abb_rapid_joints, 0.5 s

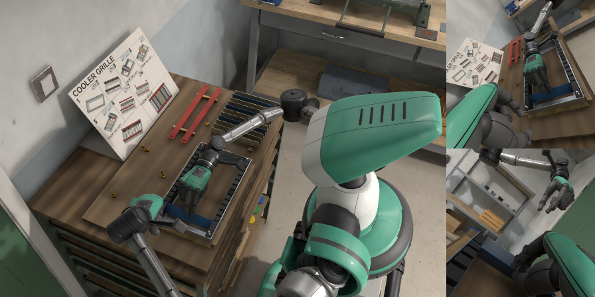R joints 78 37 -80 101 135 -29 -67, 461 109 55, 2 64 -77, 0 77 64, 0, tips 15 40 124, 23 53 126, 6 53 125, -10 42 56, -22 42 51. L joints 125 73 -94 100 128 -78 -41, 471 257 200, 0 -6 -100, -33 94 -6, 12, tips 15 -28 124, 15 -66 126, 7 -44 74, -10 -40 66, -21 -39 60. Torso joints 202. Base. Camera 121 662 1080, 26 -61 -75, -91 -40 1
T_ROB_R: MoveAbsJ [78.4,37.1,-80.2,101.1,135.3,-29.3,-67.0], vmax, fine, tool0;
T_ROB_R: g_MoveTo 0.0;
T_ROB_R: Set_thumb [14.8,39.9,124.0];
T_ROB_R: Set_index [23.5,53.4,125.8];
T_ROB_R: Set_middle [6.3,53.3,125.1];
T_ROB_R: Set_ring [-10.1,42.4,56.0];
T_ROB_R: Set_little [-22.1,42.3,50.9];
T_ROB_L: MoveAbsJ [125.3,73.3,-94.3,100.1,127.9,-78.1,-40.5], vmax, fine, tool0;
T_ROB_L: g_MoveTo 12.2;
T_ROB_L: Set_thumb [15.1,-27.6,124.2];
T_ROB_L: Set_index [15.0,-66.2,125.5];
T_ROB_L: Set_middle [6.6,-43.6,74.2];
T_ROB_L: Set_ring [-9.9,-40.5,65.6];
T_ROB_L: Set_little [-21.4,-39.3,59.7];
Set_torso [201.7];
Set_base [0.0,0.0,0.0];

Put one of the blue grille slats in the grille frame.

T_ROB_R: MoveAbsJ [80.3,39.8,-79.8,103.1,135.3,-30.7,-64.5], vmax, fine, tool0;
T_ROB_R: g_MoveTo 5.8;
T_ROB_R: Set_thumb [14.9,37.0,124.2];
T_ROB_R: Set_index [23.4,57.1,125.8];
T_ROB_R: Set_middle [6.2,57.4,125.2];
T_ROB_R: Set_ring [-10.3,42.6,55.9];
T_ROB_R: Set_little [-21.5,41.8,51.1];
T_ROB_L: MoveAbsJ [125.3,73.4,-94.2,100.1,127.9,-78.1,-40.5], vmax, fine, tool0;
T_ROB_L: g_MoveTo 12.3;
T_ROB_L: Set_thumb [15.3,-27.2,124.2];
T_ROB_L: Set_index [14.8,-65.9,125.5];
T_ROB_L: Set_middle [6.6,-43.9,73.8];
T_ROB_L: Set_ring [-9.9,-40.6,65.6];
T_ROB_L: Set_little [-21.2,-39.3,59.8];
Set_base [0.1,0.1,0.0];
